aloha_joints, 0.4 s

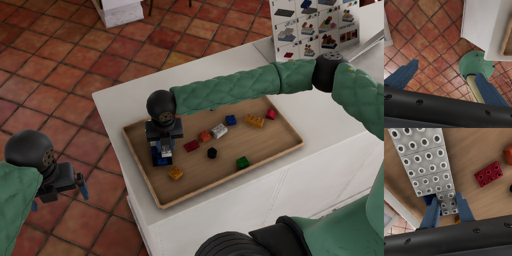R joints 73 4 -92 95 73 -89 98, 612 264 49, 0 0 -100, -11 -99 0, 30. L joints -53 70 61 137 86 -103 30, 405 559 230, 0 0 -100, 0 -100 0, 110. Torso joints 812. Base. Camera -48 360 1033, 58 -16 -80, -26 -97 1
[-0.933, 1.223, 1.068, 2.389, 1.501, -1.791, 0.517, 1.00, 1.275, 0.066, -1.601, 1.665, 1.266, -1.546, 1.718, 0.28, 0.812, 0.000, 0.000, 0.000]

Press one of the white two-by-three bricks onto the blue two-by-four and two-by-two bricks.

[-0.931, 1.220, 1.073, 2.394, 1.504, -1.796, 0.518, 1.00, 1.275, 0.069, -1.598, 1.673, 1.266, -1.549, 1.722, 0.41, 0.811, 0.000, 0.000, 0.000]
